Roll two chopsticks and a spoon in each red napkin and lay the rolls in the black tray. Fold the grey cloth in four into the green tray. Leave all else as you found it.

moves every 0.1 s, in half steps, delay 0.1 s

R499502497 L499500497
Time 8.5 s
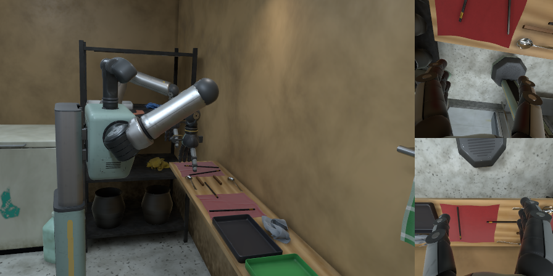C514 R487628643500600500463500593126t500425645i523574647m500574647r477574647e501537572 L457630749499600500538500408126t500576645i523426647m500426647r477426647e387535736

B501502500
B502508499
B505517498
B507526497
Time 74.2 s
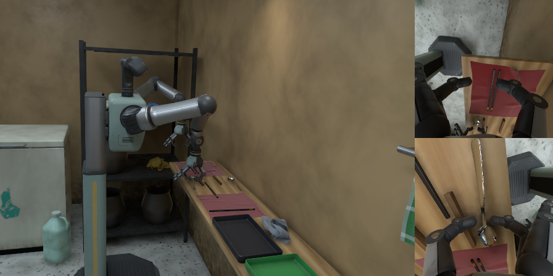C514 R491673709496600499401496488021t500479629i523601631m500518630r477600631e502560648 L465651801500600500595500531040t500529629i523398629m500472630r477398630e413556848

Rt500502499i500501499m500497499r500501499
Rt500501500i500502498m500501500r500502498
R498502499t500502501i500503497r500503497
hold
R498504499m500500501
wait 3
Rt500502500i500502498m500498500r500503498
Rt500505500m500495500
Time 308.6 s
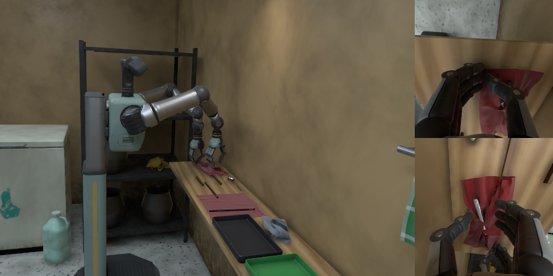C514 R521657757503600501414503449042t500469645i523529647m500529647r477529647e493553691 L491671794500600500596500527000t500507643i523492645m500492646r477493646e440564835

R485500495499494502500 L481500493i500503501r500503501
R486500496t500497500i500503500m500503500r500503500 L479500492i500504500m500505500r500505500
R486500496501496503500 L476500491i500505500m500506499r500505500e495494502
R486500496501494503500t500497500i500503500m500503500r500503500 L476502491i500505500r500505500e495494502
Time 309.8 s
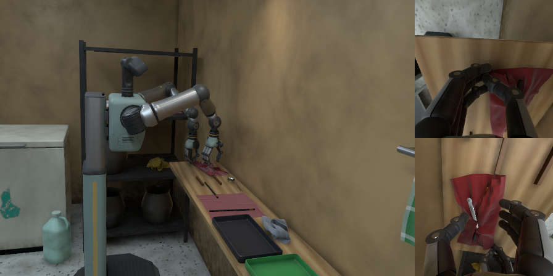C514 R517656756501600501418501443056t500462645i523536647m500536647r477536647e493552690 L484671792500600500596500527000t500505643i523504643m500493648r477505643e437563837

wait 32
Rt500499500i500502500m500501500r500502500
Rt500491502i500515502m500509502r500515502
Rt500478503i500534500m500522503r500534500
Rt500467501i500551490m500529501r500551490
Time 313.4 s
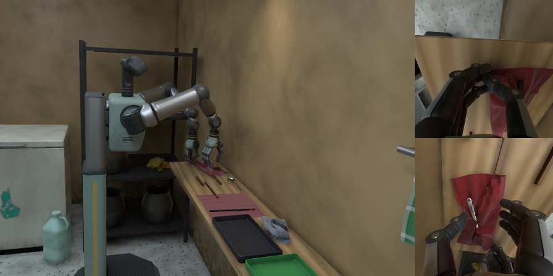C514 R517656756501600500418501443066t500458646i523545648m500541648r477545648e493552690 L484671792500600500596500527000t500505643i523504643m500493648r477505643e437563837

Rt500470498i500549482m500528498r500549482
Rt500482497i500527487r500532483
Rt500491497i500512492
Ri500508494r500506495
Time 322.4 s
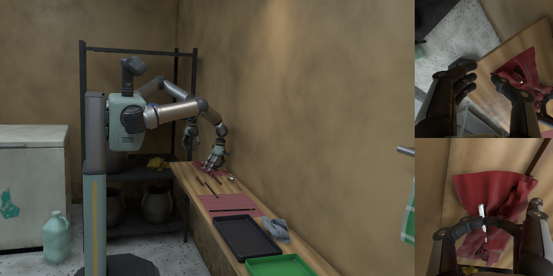C514 R524670763493600498426493433000t500491628i523590639m500506629r477587640e493569702 L482653806500600500593500463026t500522645i523479647m500479647r477479646e423553842

R494500508t500497500i500509492m500504501r500512491
R494498508t500495500m500505500
R493500506t500494500i500502498m500506500
R492504507501500503500m500505500
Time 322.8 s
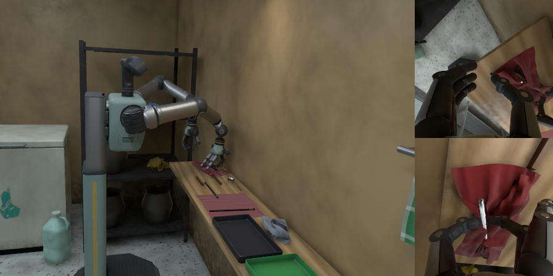C514 R523670765492600497426493433012t500485629i523598633m500514630r477603629e491570705 L482653806500600500593500463026t500522645i523479647m500479647r477479646e423553842

R492508507t500499500m500501500
R492510507500500500500t500499500i500502498m500501500
R494512504
R496514500i500504497
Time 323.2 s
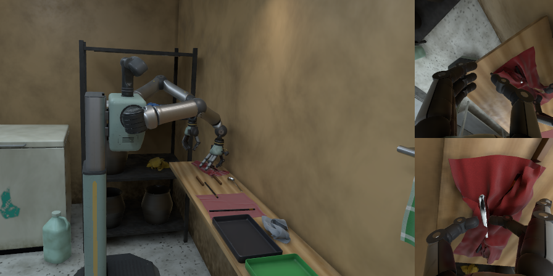C514 R521671767491600497426492433016t500482628i523596635m500516630r477603629e490571707 L482653806500600500593500463026t500522645i523479647m500479647r477479646e423553842

R498516499
R499516497i500505496e501518503
R499514497i500504496e505520498
R499512497i500504497e502516501
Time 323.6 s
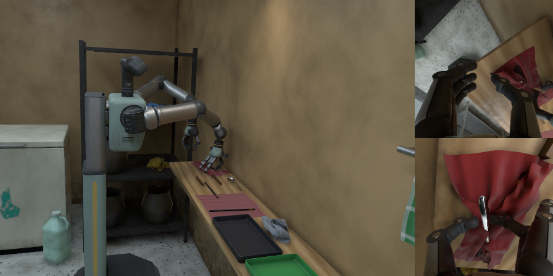C514 R521675767491600497426492433017t500482628i523600632m500517630r477603629e491575707 L482653806500600500593500463026t500522645i523479647m500479647r477479646e423553842

R499512497e501514503
Re498508504
Rt500499501
hold
hold
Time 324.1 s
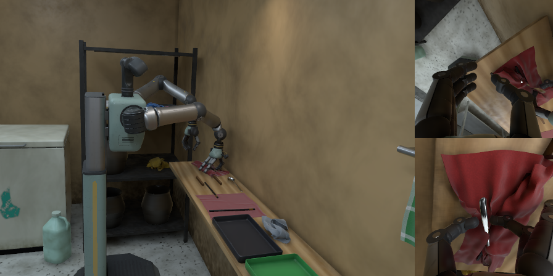C514 R521676767492600497426492433017t500482628i523603629m500517630r477603629e491577708 L482653806500600500593500463026t500522645i523479647m500479647r477479646e423553842

hold
Rt500502500i500498501m500496499r500499501
Rt500504499i500494505m500492497r500495504
Rt500505498i500494505m500490495r500494506
Rt500505498i500494505m500492496r500494505
Rt500505499i500494505r500494505
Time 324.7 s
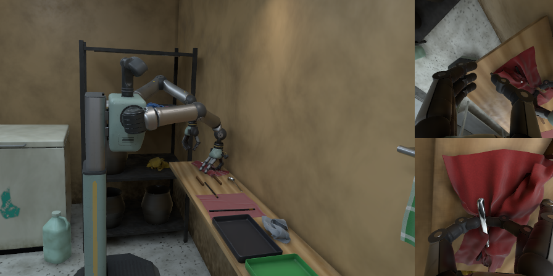C514 R521676767492600497426492433006t500486627i523597634m500510627r477599633e491577708 L482653806500600500593500463026t500522645i523479647m500479647r477479646e423553842

Ri500493505m500495498r500492506
Rt500505499i500493504m500494498
Ri500493504m500493497r500496503
Ri500493504m500492497
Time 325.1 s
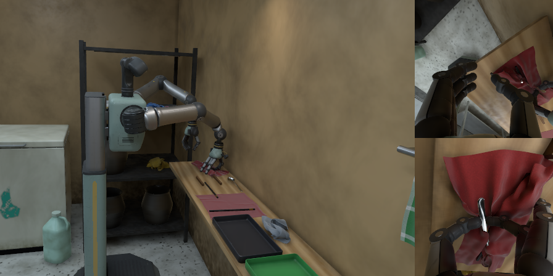C514 R521676767491600497426492433005t500488627i523589639m500511629r477590639e491577708 L482653806500600500593500463026t500522645i523479647m500479647r477479646e423553842

Rt500505498i500493504
Ri500493504
Ri500493504m500491495
Ri500493504
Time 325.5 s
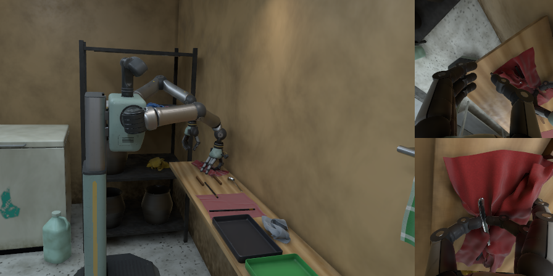C514 R521676767491600497426491433004t500489627i523587640m500511630r477589640e490577708 L482653806500600500593500463026t500522645i523479647m500479647r477479646e423553842

R498502499
R498500499
R499494497
R499486497
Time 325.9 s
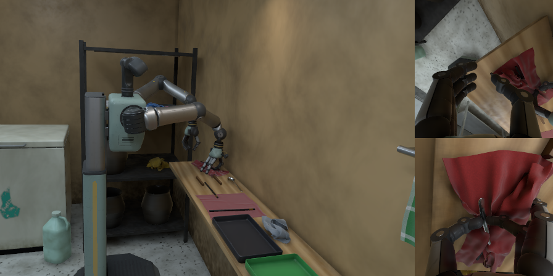C514 R521675767491600497426491433003t500489626i523584642m500510631r477589640e490576708 L482653806500600500593500463026t500522645i523479647m500479647r477479646e423553842

R499482497t500504499i500495502m500490494
R496480498
R496482498i500497501
R497484496
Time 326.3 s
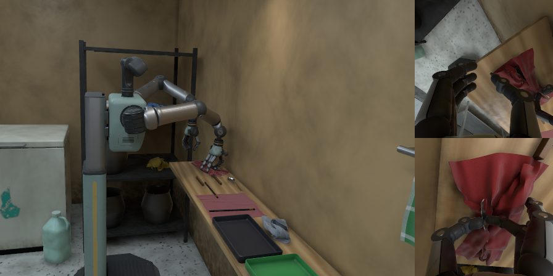C514 R521671767492600497426492433002t500491626i523579645m500510631r477589640e491573707 L482653806500600500593500463026t500522645i523479647m500479647r477479646e423553842

R499490497
R499496497
hold
hold
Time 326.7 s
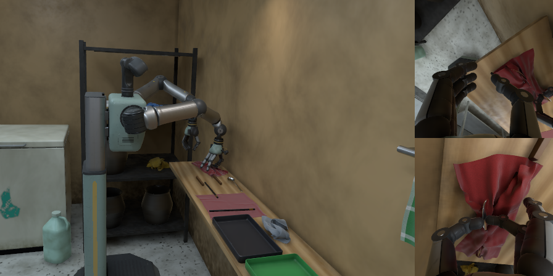C514 R521670767492600497426492433001t500491626i523578645m500510631r477589640e491572706 L482653806500600500593500463026t500522645i523479647m500479647r477479646e423553842

hold
R489496495500502500500 L501500498501508498500
R480492491499504502500 L503500499501514498500t500501500
R476492489499504502500 L505500498500518500500
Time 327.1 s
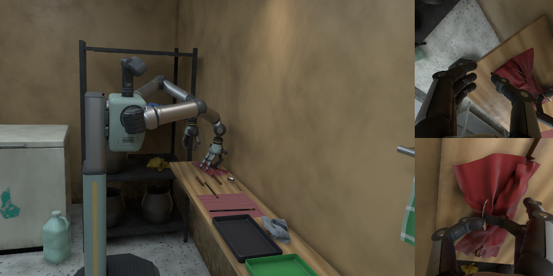C514 R519669766491600497425491434001t500491626i523578645m500510631r477589640e491572706 L482653806500600500591500459026t500522645i523479647m500479647r477479646e423553842

R475494488499506502500 L508500497500522500500
R473498487501506503500 L507502499500526500500
R473500487499506502500 L507502499502526501500i500499500m500499500r500499500
R473500487498508504500 L507500499502526501500
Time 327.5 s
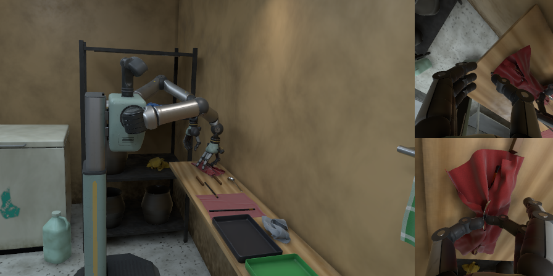C514 R513668764490599497422490438001t500491625i523578645m500510631r477589640e494570701 L484653807500600500581500442027t500523645i523479647m500479647r477479646e425552841

R473500487499508502500 L509500500500528500500t500501500i500499500m500499500
R471500486499508502500 L509500500501528498500
R473500487499508502500 L508500497501526498500
R473500487499508502500 L508500497500524500500
